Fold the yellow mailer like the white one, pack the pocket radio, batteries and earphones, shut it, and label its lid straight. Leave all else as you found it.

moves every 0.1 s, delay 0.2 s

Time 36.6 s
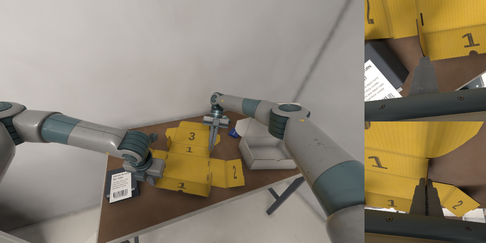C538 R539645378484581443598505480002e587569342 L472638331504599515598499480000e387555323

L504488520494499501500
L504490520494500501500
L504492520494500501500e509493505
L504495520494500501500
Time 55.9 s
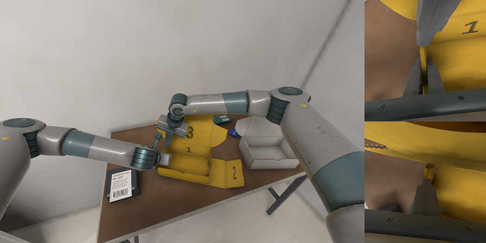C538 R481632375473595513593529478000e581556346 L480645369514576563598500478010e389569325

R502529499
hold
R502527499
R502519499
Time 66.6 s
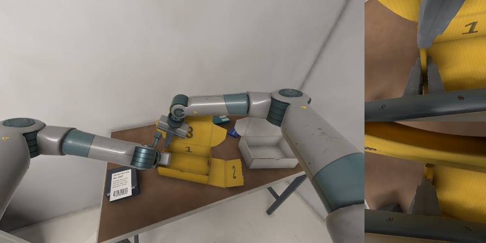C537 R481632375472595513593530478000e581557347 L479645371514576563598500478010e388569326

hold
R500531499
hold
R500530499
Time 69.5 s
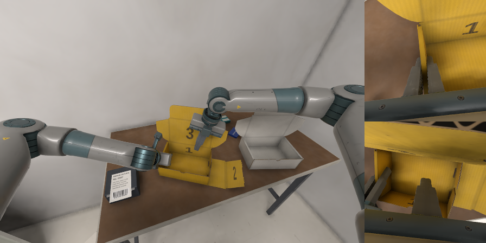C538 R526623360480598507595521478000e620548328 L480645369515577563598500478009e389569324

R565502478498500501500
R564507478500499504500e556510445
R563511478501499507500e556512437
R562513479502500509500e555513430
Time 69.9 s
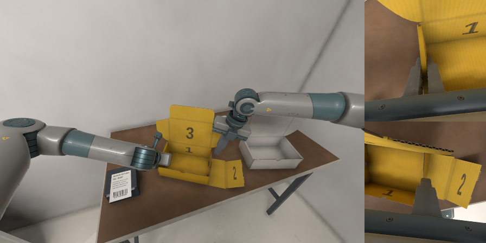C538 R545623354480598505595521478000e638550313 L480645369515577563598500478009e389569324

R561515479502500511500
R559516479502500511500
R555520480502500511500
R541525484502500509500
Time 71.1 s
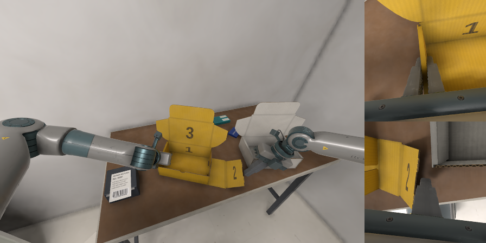C538 R572648344460591509589541480000e658562282 L480645369514577562598500478009e388569324

R483480503
R480469504
R474461504
R469459505
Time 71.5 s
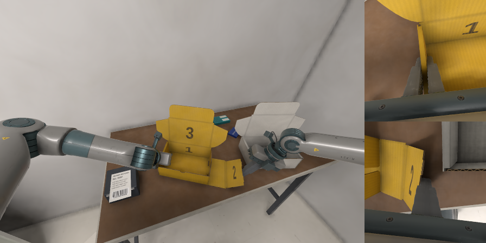C538 R567644345460591509589541480000e656560286 L480645369514577563598500478009e388569324

R468462506
R468468506
R466472506
R464477507500500499500
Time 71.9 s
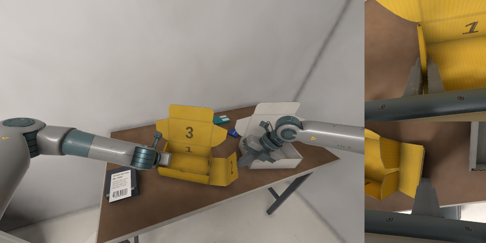C538 R558632347461592509589540480000e653557293 L480645369515577562598499478009e388569324

R462480507499500496500
R467486506499500495500e472488538
R478492504
R490496501
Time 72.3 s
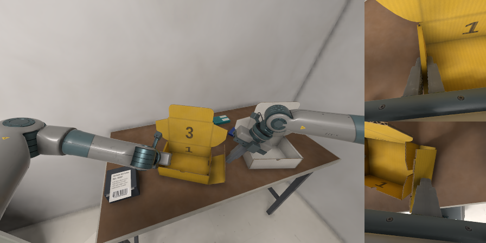C538 R546626350464593508590537479000e645554305 L480645369514577563598500478009e389569324

hold
hold
hold
hold
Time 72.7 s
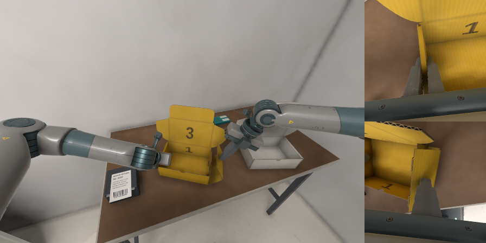C538 R544625350465593508591536479000e643553307 L480645369514577563598500478009e389569324

R497499499
hold
R497499499
hold
hold
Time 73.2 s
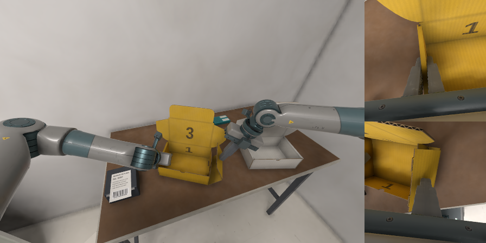C538 R544625350465593508591536479000e643553307 L480645369514577563598500478009e389569324

hold
R498501500500500497540
R495502501499500494540
R483505503498500489540
R471507506497500485533
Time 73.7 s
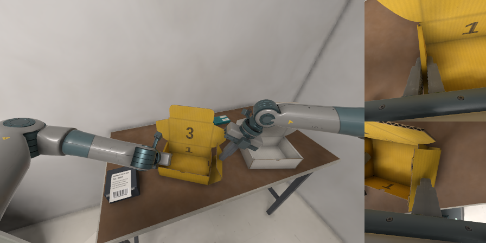C538 R544626350466594508591535479012e642553309 L480645369514577563598500478009e389569324

R464511507496500483500
R465513506496500481500
R476514504496500481500
R487514501497500482500
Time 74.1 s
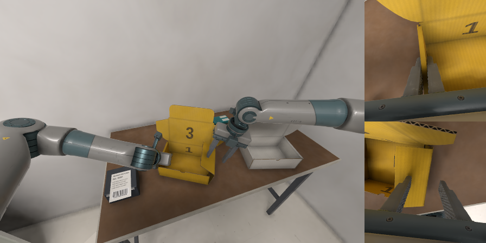C538 R534629353484599503596517478060e625550325 L480645369514577563598500478009e389569324

R495516500498500488500
R499518499500500493500e481504511
R501519500505500496500e492505505
R502517500511500497500
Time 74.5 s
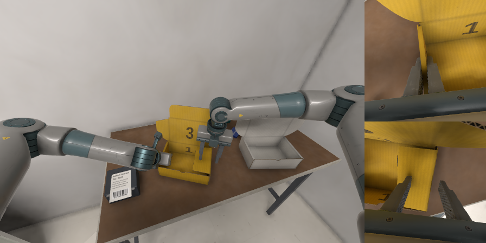C538 R531633353499600501597501478060e612550333 L480645369514577563598500478009e389569324

R502515501517500496500
R503515501520500496500
R504514502521500495500
R505512503521500495500
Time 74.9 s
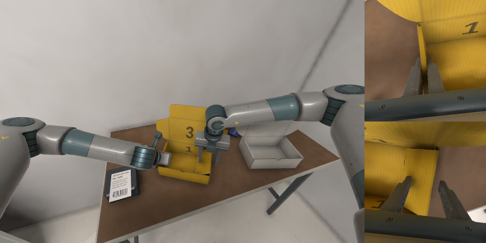C538 R531638354503599513597500478060e610550334 L480644369514577563598500478009e389568324

R506510503521500495500
R506509503522500495500
R505508503522500495500
R504506504522500495500
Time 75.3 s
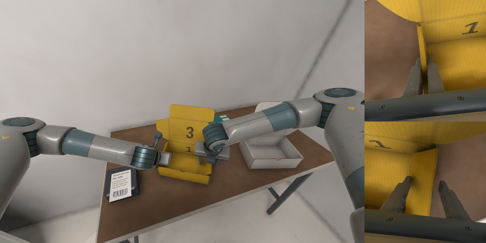C538 R533642355508593536597500477060e607554336 L480644369514577563598500478009e389568324

R503505504520500495500
R502503504517500496500
R501502502512500497500
hold
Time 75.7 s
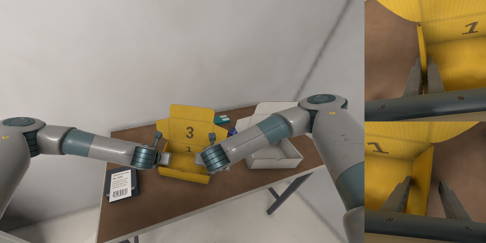C538 R534644356513581557597500478060e601561338 L480644369514577563598500478009e389568324

hold
hold
hold
R501500499500500500460
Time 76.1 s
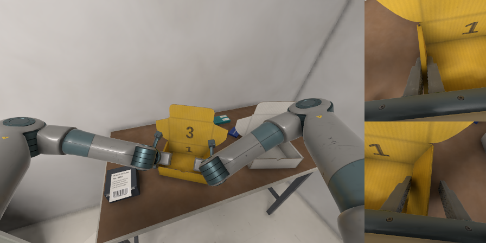C538 R534645357514576563597500478060e599563339 L480644369514577563598500478009e389568324

R501499499500500500460
R501499499500500500460
R503499499500500499483
hold
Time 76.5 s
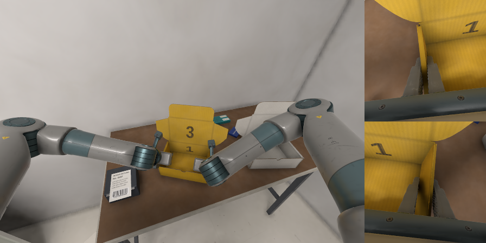C538 R534645357514576563598501478019e600563339 L480644369515577562597499478010e389568324

hold
hold
R500498499500500500497
hold
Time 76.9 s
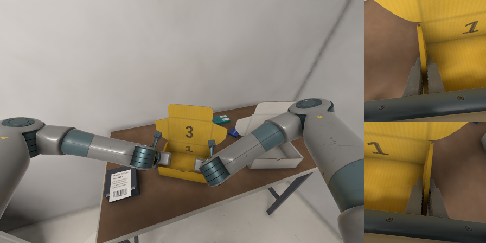C538 R535645357514576563598500478010e600563339 L480644369515577562598499478009e389568324

hold
R500499499
hold
hold
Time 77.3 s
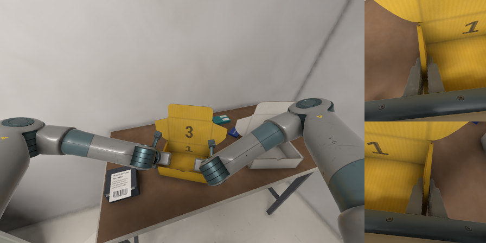C538 R535645357514577563598499478010e600562339 L480644369515577562598499478009e389568324

hold
hold
R501498499
hold
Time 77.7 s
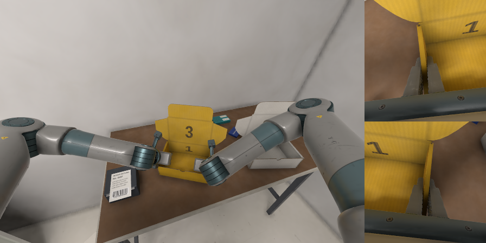C538 R535645357515577563598499478010e600562339 L480644369515577562598499478009e389568324

hold
hold
R500498499500500501496 L499499499501500501519
R500498499500500501509
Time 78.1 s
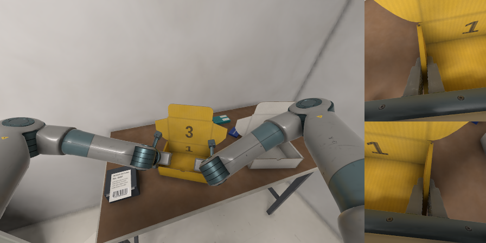C538 R535645357515577563598499478009e600562339 L480644369515577562598499478010e389568324

R500499498500500501497 L500499499
R500499498500500500497
L500498498500500500500
L498490491
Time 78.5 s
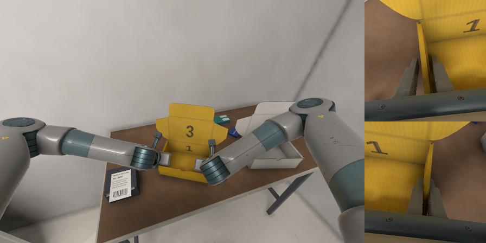C538 R535645357514577562598500478009e600562339 L480644369514576563598500478028e389568324

L497480485499500500500
L497470481495500501500
L497466483490499502500
R500499499 L499468490484499504500
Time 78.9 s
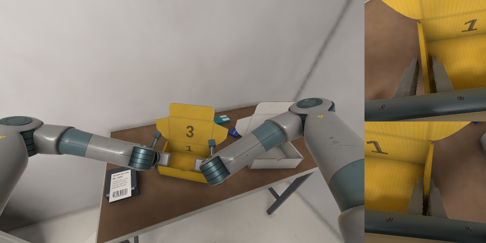C538 R535645357515577562598499478009e600562339 L479640365514577562598500478028e388565324

L501471498479499505500
L504474503476499505500
L510475505475498504500
L529481502478499500500
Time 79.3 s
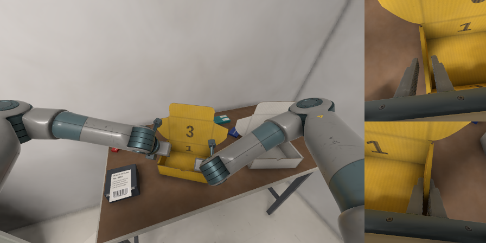C538 R535645357515577562598499478009e600562339 L479630364509589545598500479028e390552326

L551488499482500496500
L568495497486501493500
L575499496488502492500e555509521
L577499497489502491500
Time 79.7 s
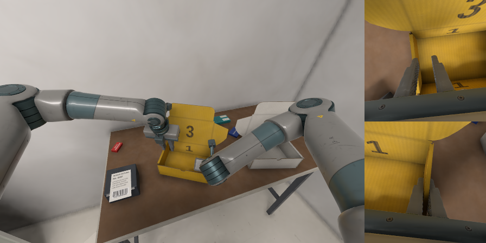C538 R535645357515577562598499478009e600562339 L495626365512597523598493480028e402547331

L577499496489502490500
L576500496489501490500
L574500496489501491500
L564499497491501492500
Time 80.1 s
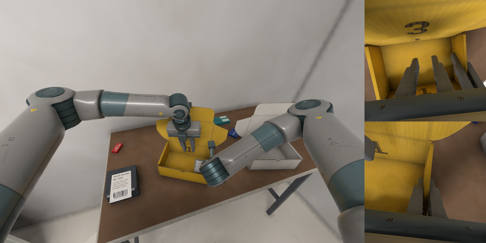C538 R535646357515577562598499478009e600563339 L519628364522597510596481480028e420553336

L550499497493501493500
L530498498
L514498498
hold
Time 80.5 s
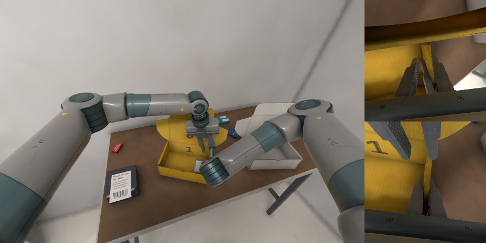C538 R535646357515577562598499478009e599563339 L535628363528596502594473481028e434557338

hold
hold
hold
hold
hold
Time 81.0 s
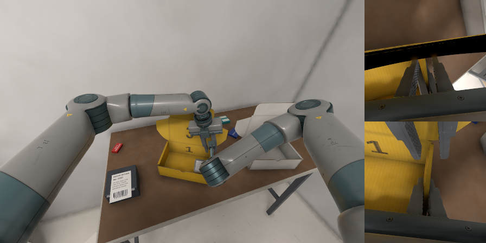C538 R535646357515577562598499478009e599563339 L536627363528596502594472481028e435558338

L497499499
hold
hold
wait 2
L499499499500500500472
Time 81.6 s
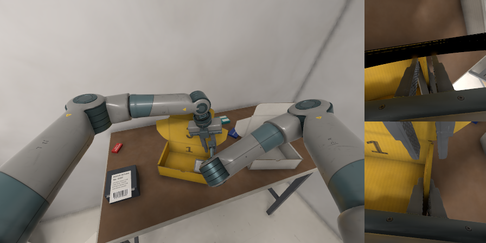C538 R535646357515577562598499478009e599563339 L535627363528596502594472481028e434558338

hold
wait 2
L500500498500501500500
L500503498500503500500
L500507498
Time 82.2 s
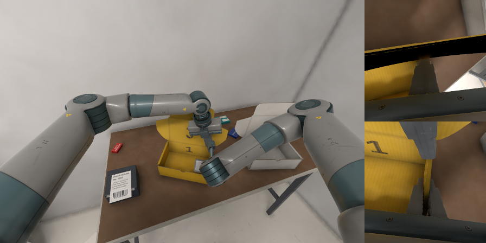C538 R535646357515577562598499478009e599563339 L535628363528596502594472481000e434558338

L500510498
L500513498500501500500
L499514498
L499516499
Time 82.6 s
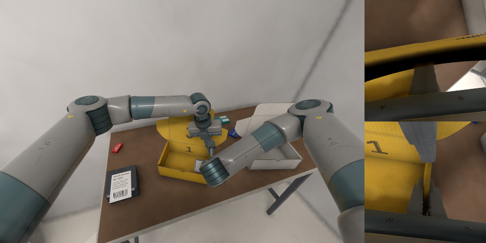C538 R535646357515577562598499478009e599563339 L536631363528596501594472479000e435560338

L498518499
L497521499
L497524499
L497527499
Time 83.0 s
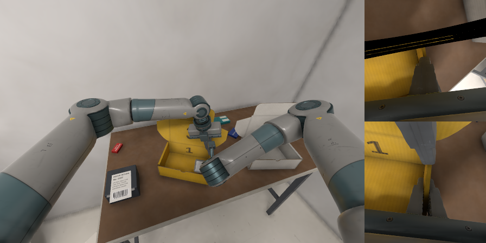C538 R535648357514577562598500478009e600564339 L536632363529596501593471478000e435562338

R499494500501500500500 L497527500
L498526499
R499495499
hold
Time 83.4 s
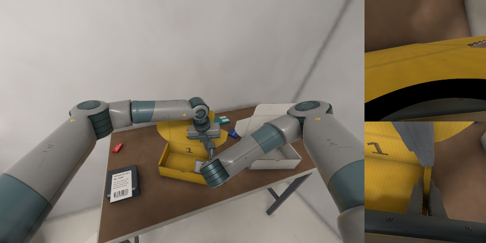C538 R535648358514576563598500478009e600565340 L536634364530595500593470478000e435563339

hold
R499495499499500500519 L498514499
L498503498
L496490497
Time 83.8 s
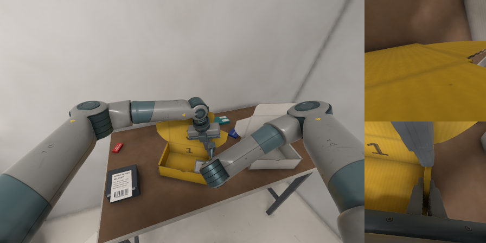C538 R535646358514576564598500478028e600565340 L536634364530595499593470478000e435563339

L492477496
L475468495502500503500
R499497497 L456464494503500504500
R498489495 L440468493503498505500
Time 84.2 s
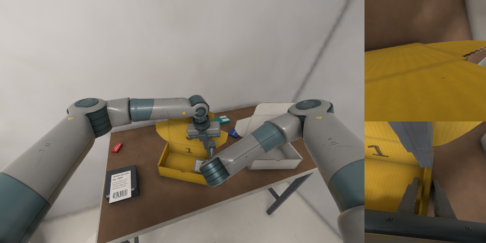C538 R535646357514577563598500478028e599563338 L531627361528596501594473478000e432559337

R498479495 L433472493502496505500
R498469493 L433475490500490505500
R498463493 L435476487499485505500
R498459491499500500500 L440477483498480505500e456475485
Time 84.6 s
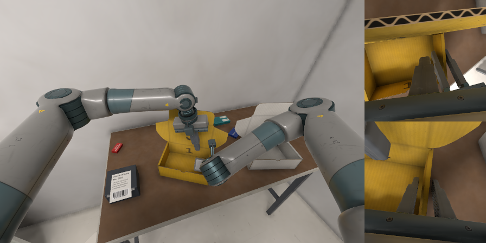C538 R535640356514577563598500478028e600560339 L511618360522597505596479484000e416551335

R499459492497500501500 L443477481497478505500
R502466493491499501500 L446478481497476505500
R506476495485497502500 L447478481497476505500
R509484492481496503500 L447479481497476505500
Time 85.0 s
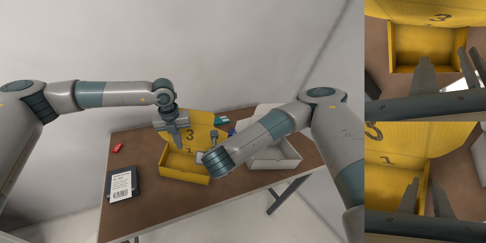C538 R535628353513580559598500479028e602551338 L493611354516598507598483508000e401543330

R512487485479496504500 L447479480497476505500
R515488475479496505500 L447480480497476504500
R517488467480496504500 L447481480497476504500
R516490468483497504500e532488478 L447482480497476504500e464484473
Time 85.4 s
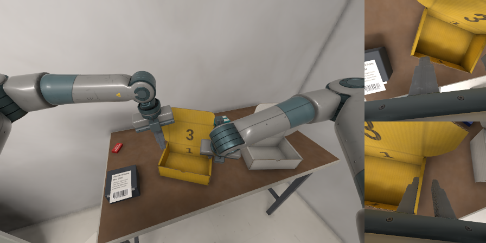C538 R539624349507592539599499483028e614543331 L476605349509599508593488535000e389537323

R513492473487497502500 L447483480497476505500
R508495483492499501500 L447484480497476505500
L447486480497476505500
R501499496 L447487480497476504500
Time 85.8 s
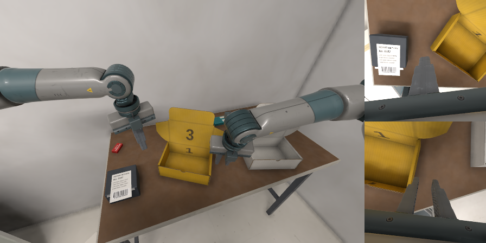C538 R543621341504596527599500486028e623540325 L459599343503600507581494559000e377532315

L447488480497476504500e469493469
R500499499500500500500 L447488479497476504500e470493467
L448488479497476505500
L448487479497476505500
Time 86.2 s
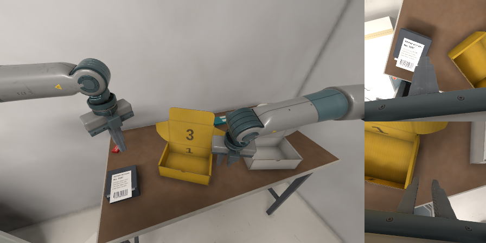C538 R543621340504597526599500486028e624540325 L442596337497600504562499578000e366530304

L450488480497476505500
L457490483497480504500
L466492486498484503500
L479495491499490502500
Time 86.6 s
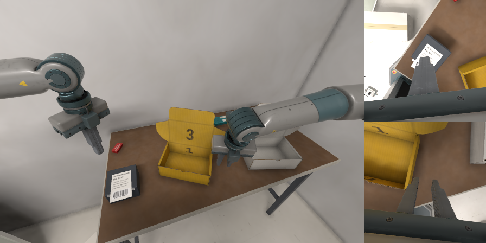C538 R543621341504597526599500486028e624540325 L428592332493600500542503590000e357529293

L490497495
hold
hold
hold
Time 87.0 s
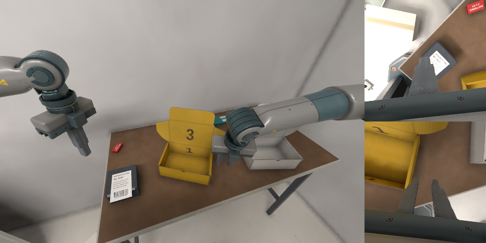C538 R543621341504597526599500486028e624540325 L422591330491600498534505594000e354530289

hold
hold
L502499499
hold
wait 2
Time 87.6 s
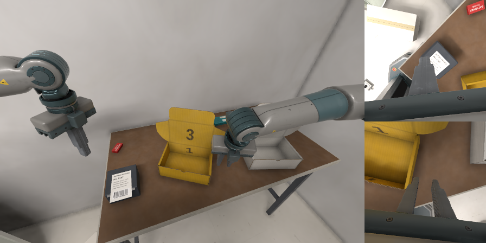C538 R543621341504597526599500486028e624540325 L422591330491600498534505594000e354529290

L501499498
hold
hold
R501497499 L500497499e502495501
R501492499e501493500 L500491499e501490501
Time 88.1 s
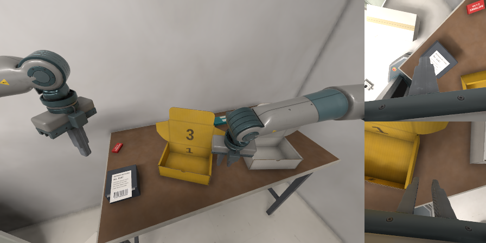C538 R543621341504597526599500486028e624540325 L423591329491600498534505594000e354529290

R500483499e500485500 L500482499e501481501
R500473498e500476500 L501473499e501475501
R500467498e500471499 L501468499e501472501
R500468498e501472499 L501469499e501473502
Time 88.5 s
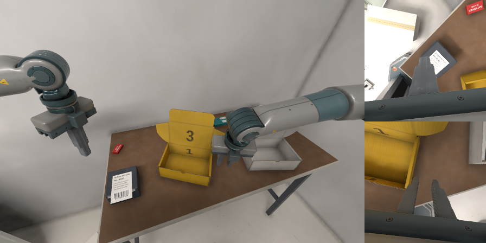C538 R543621340504597526599500486028e624540325 L422591329491600498534505594000e354528289

R500470499e500473500 L500470499e501473502
R500472499e500473500 L500471499e501473502
R501473500e500474500 L500472499e501474502
R501474499e500475500 L500474499e501474502
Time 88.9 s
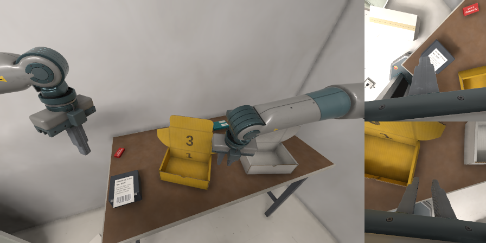C538 R543619340504597526599500486028e624540325 L423590330491600498534505594000e355529289

R501478499e500477501 L501478498e500476502
R500485499 L501485498e500483502
Le500492502
L500497499
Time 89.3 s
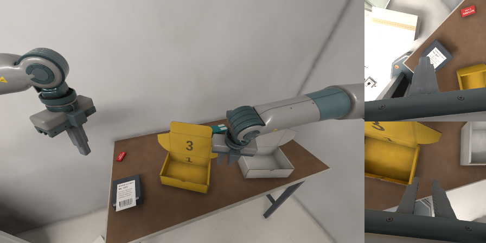C538 R543621340504597526599500486028e624540325 L423591330491600498534505594000e355529289

hold
hold
hold
hold
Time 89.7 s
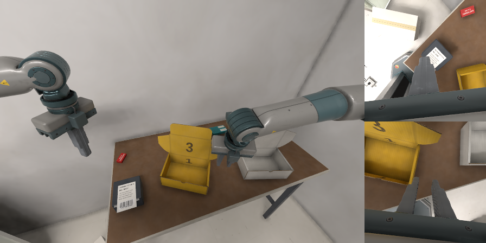C538 R543621340504597526599500486028e624540325 L423592329491600498534505594000e354529289

B502497498
B505490492
B510481486
B514471479
B518463473
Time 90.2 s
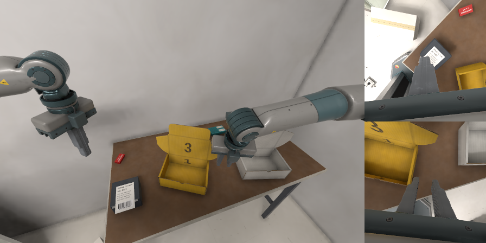C538 R544621341504596526599499486028e626540326 L423592330492600498534504594000e356529290

B522455467
B525449462
B527444458
B528440455
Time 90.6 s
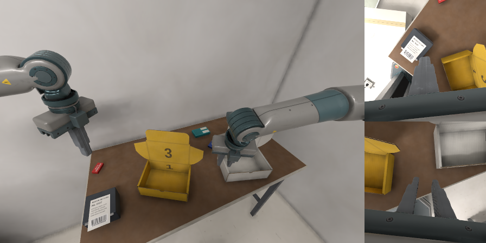C538 R544621341504597526599500486028e620540325 L423592330491600498534505594000e352529286

B530436453
R502499498 B531434451
B531433451
B530434451
